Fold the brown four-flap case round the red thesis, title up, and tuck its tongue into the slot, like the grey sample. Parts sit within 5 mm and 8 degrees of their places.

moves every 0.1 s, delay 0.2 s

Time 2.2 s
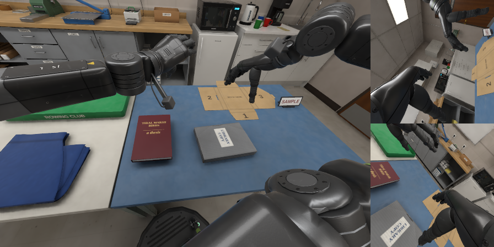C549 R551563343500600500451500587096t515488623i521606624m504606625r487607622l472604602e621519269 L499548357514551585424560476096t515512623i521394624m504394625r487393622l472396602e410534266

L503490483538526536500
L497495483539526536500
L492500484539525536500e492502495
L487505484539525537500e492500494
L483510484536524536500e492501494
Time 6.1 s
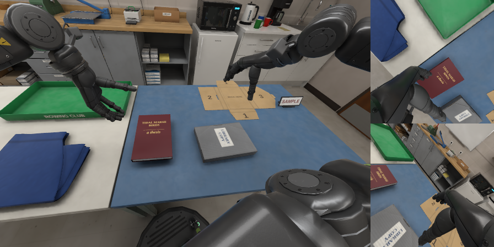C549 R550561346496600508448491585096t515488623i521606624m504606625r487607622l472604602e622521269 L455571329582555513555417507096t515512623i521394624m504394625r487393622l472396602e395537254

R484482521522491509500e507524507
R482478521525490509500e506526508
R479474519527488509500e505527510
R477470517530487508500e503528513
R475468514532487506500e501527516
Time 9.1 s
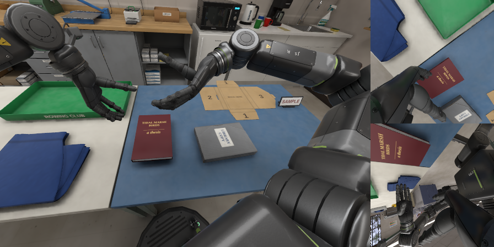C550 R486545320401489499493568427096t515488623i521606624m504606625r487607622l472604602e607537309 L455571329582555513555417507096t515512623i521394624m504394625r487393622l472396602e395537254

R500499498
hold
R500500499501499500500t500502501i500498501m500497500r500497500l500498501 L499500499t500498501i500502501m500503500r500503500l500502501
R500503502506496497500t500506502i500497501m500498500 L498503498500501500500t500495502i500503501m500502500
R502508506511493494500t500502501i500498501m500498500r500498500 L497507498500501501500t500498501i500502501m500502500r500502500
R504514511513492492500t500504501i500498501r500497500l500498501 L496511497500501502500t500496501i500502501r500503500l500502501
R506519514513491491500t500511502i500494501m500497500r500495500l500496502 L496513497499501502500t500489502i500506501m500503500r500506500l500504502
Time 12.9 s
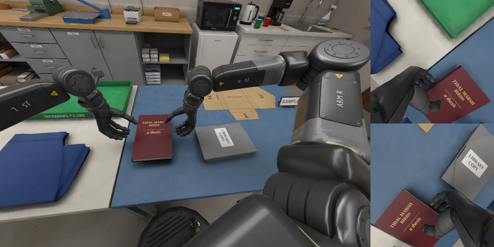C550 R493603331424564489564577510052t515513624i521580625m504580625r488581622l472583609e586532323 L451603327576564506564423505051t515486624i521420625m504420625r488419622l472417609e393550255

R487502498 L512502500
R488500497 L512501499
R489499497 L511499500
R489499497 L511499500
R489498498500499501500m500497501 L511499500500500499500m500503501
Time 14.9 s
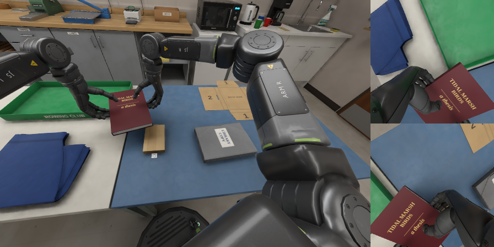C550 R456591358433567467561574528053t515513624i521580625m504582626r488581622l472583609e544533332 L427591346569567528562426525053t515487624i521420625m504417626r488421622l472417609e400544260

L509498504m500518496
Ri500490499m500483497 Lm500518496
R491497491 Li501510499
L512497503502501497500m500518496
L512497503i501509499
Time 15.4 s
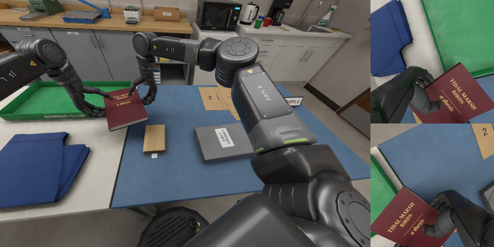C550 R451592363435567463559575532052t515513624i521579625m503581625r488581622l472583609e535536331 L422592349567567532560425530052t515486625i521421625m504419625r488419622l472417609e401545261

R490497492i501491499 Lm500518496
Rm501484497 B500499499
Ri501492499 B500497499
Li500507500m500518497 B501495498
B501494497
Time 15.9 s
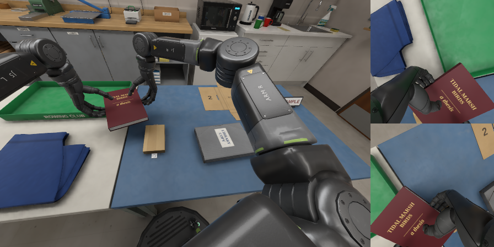C550 R451593363435567463559575532052t515513624i521579625m504580625r488581622l472583609e535536331 L422593349567567532560426530051t515486625i521421625m504419625r488419622l472417609e401545261

Ri500493500 B501493496
B500492496
Li501507499m501519496 B501491496
Li501506499 B501491496
Ri499493499 B501490495
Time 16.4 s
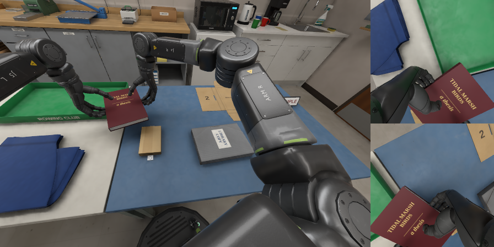C550 R451593363435567463559575532052t515513624i521579626m504581625r488581622l472583609e535536331 L422593349567567532560426530051t515486625i521421625m503419625r488419622l472417609e401545261

Rm501483497 B501490495
Ri499494499 B501489495
Li500505500 B501489495
B501490495
Ri500494500 Li500504500 B501491495
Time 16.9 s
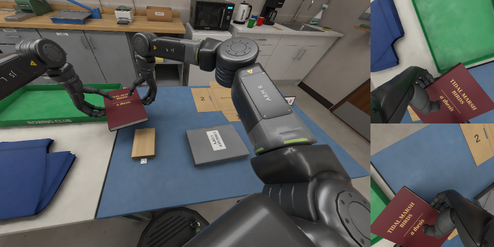C550 R451593363435567463559575532052t515513624i521579625m504581625r488581622l472583609e534536331 L422593349567567532560426530051t515486625i521421625m504419625r488419622l472417609e401545260

B501491496
Ri500495500 B501492496
Rm500482496 B500493497
Li500504500 B500494497
Lm500520496 B500495498
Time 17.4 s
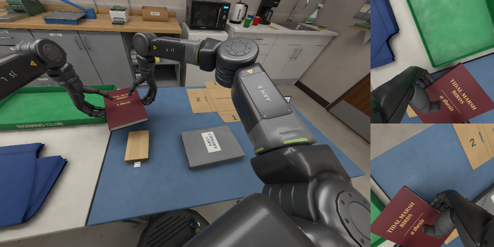C550 R451593363435567463559575532053t515513624i521580626m504581626r488581622l472583609e535536331 L422593349567567532560426530052t515486625i521421625m504419625r488419622l472417609e401545261

Rm501481496 Li500503500
hold
Ri500495499 B501496498
B501489495
R492496493499499504500 B502480490
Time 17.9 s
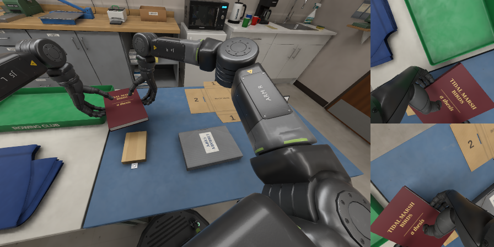C549 R451593364435567463559574532052t515513624i521580625m504581625r488581622l472583609e535536332 L422593349567567532560426529052t515486625i521420625m504419625r488419622l472417609e402545261

Li501503500m501521495 B503471486
B503462482
B504453478
Rm501480495 B504446474
Li500502500 B504442472
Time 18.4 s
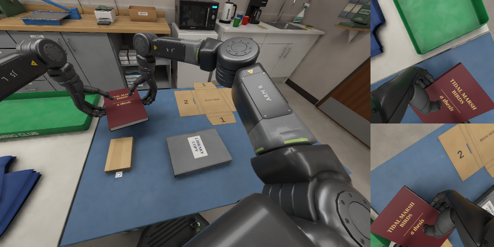C549 R451593364435567463559574532052t515513624i521580625m504581625r488581622l472583609e536536332 L422593349567567532560425529052t515486625i521420625m504419625r488419622l472417609e403545262

Ri500496500 B504439471
B505435469
Lm500522494 B505434468
Ri500497500 B505433468
B504436469
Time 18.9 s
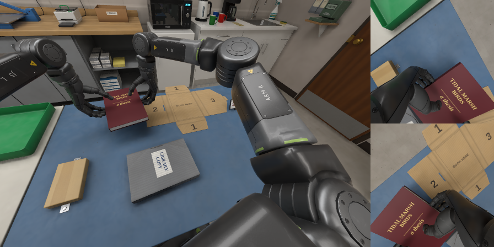C550 R451592363435567463558574532052t515513624i521579625m504581625r488581622l472583609e536536331 L422593349567567532560426530052t515486625i521420625m504419625r488419622l472417609e402545261

B504439470
Ri500497500 B504444473
B504449476
Ri500498500m500480496 Li500502500 B504457479
B503465483
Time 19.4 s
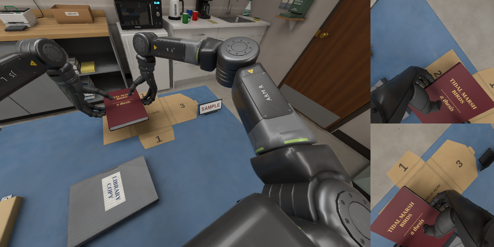C550 R450592363435566463558575532052t515513624i521580625m504581625r488581622l472583609e531536329 L422592348567567532560426530052t515486625i521420625m504419625r488419622l472417609e398545258

Lm501522494 B502473487
B501483492
R489496490 B501493497
Li501501500
Lm501522495
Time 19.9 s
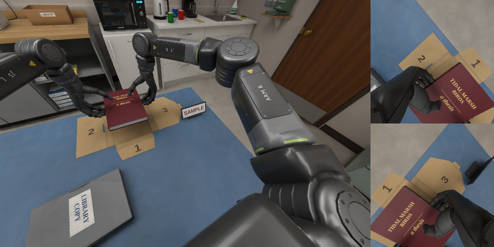C550 R450593363435566463558575532053t515513624i521580625m504581625r488581622l472583609e533536330 L421592348567567532560426530052t515486625i521420625m504419625r488419622l472417609e400545260

hold
hold
Rm501479495
hold
Ri499497500
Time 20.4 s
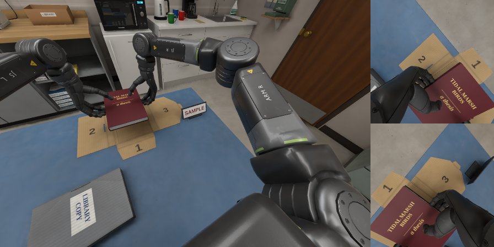C550 R451593363435567463558575532053t515513624i521580625m504581625r488581622l472583609e535536331 L422593349567567532560426530052t515486625i522420625m504419625r488419622l472417609e401545261

Li499500500
hold
hold
R491514492 L513514503
R491533491m501478495 L513533502
R490546491i500498500 L513546502
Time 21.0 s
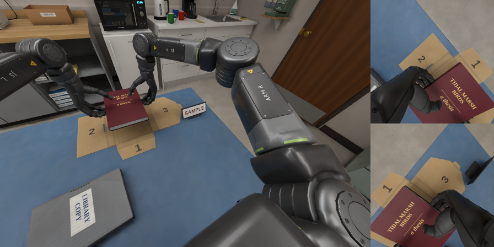C550 R451593364435567464558575532053t515513624i521580625m504581625r488581622l472583609e535537331 L422593349567567532560426529052t515486625i521420625m504419625r488419622l472417609e401546261

R490543492 L512544503
R490530491 L512531503i501501500
R491516491 L512516502m501523494
R495505494 L508505500
R499502496i500498500m500478494 L504502498
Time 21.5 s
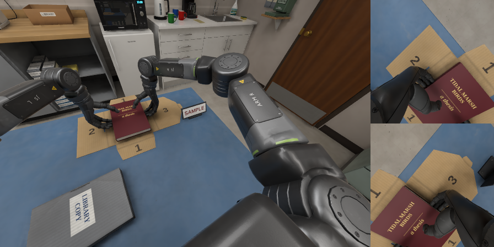C550 R451613363435567463558575532053t515513624i521580625m504581625r488581622l472583609e535546332 L422613348567567532560426530052t515486625i521420625m504419625r488419622l472417609e401555261

R502500498 L500500497
R504496500499499502500i500501500m500483495 L497495496i500499500
R505484500500495501500m501488497 L495480493501496499500m500512497
R506473499501491499500i500502500m501494499 L494465487500491502500m500505499
R510466497502488498500m500506502 L495459474498488503500m499489504
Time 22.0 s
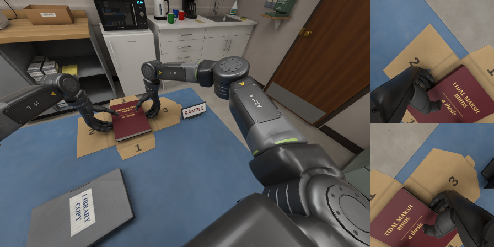C550 R453614364435565462557576533044t515513624i521579625m504566622r488581622l472583609e537547333 L420614347568565533559424528044t515486625i522420625m505436621r488419622l472417609e397556258

R514465494502487497500m500516504 L499462462498488503500m499483504
R517465491502487497500m499516504 L503467454498488503500m499484503
R518467488503487497500m500511502e513478497 L505471452498489503500m500490501
R519467487503487497500m500505501 L507472450497489502500
R519469486503488497500 L507474451497489502500
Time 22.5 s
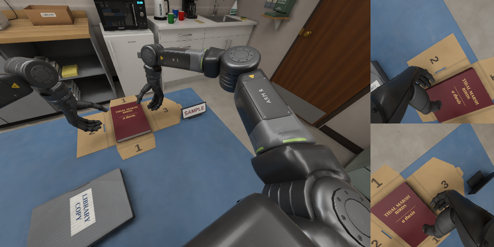C550 R458600362445569452552573545050t515513624i521580625m504575625r488581622l472583609e540540333 L419597334558569543556428541049t515486625i522420625m504424625r488419622l472417609e387546247

R516474487502488498500 L506478457497488502500
R512480490502488498500 L505483468497489502500
R507488495502492498500 L503489482e498489491
R503495498501497499500 L501495493498498500500e501494499
R501499499 L500499499499500500500
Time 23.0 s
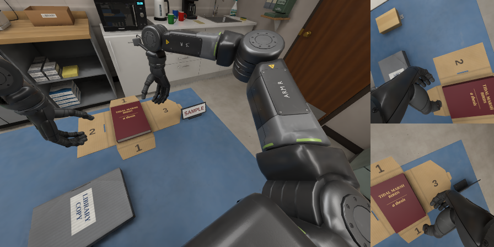C549 R467586356460574445543568559052t515513624i521580625m504580626r488581622l472583609e547531332 L421586313545573551549432555052t515486625i522420625m504420625r488419622l472417609e380538232

hold
hold
hold
hold
R501499499 L501499499
hold
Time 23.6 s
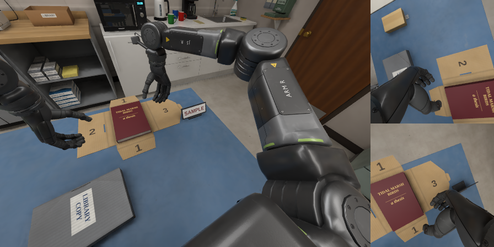C549 R468586356462574445542567561052t515513624i521580625m504580626r488581622l472583609e547531332 L421585311544574551548433556052t515486625i522420625m504420625r488419622l472417609e380537232

hold
L501498499
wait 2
B498498500
B493494500
R502498499 B486487500
B478479500
B471472500
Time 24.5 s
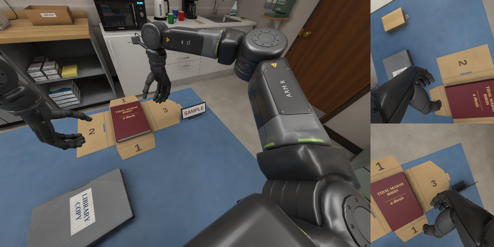C549 R468586355462574445543567561052t515513624i521580625m504580626r488581622l472583609e548530331 L422586311544574551548433556052t515486625i522420625m504420625r488419622l472417609e381536231

B465467500
B459462500
L500500500 B455458500
B452456500
B450454500
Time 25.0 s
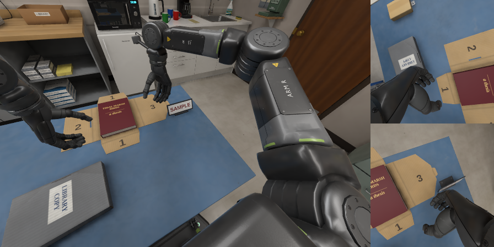C549 R469585355462574445542567561052t515513624i521580625m504580626r488581622l472583609e551530330 L422585311544574551548433556052t515486625i522420625m504420625r488419622l472417609e383536230

B450453500
B450453500
B450453500
B453456500
B457460500
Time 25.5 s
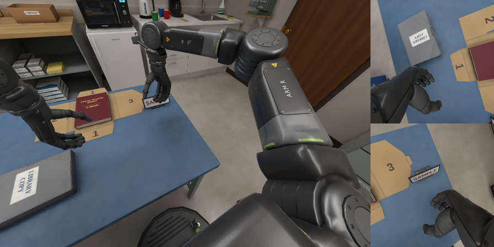C549 R468585356462574445542567561052t515513624i521580625m504580626r488581622l472583609e547531332 L421585311544574551548433556052t515486625i522420625m504420625r488419622l472417609e380537232

B462464500
B467469501
B474476501
B481482500
B488489499
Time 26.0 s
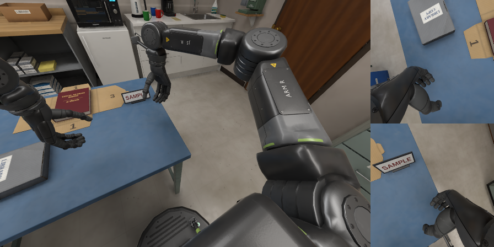C549 R468585356462574445542567561052t515513624i521580625m504580626r488581622l472583609e547531331 L421585311543574551549433556052t515486625i522420625m504420625r488419622l472417609e380537232

B495495500
B499495504
B500489510
B500480517
B500472522
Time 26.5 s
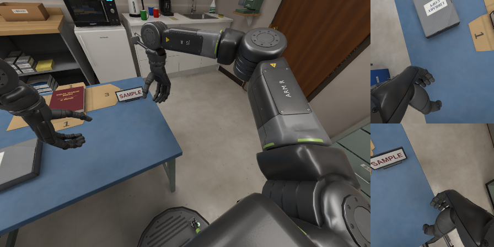C549 R468585356462574445542567561052t515513624i521580625m504580626r488581622l472583609e547531332 L421585311544574551548433556052t515486624i522420625m504420625r488419622l472417609e380537232

B499465528
B499458534
B499452540
B500447544
B500442547
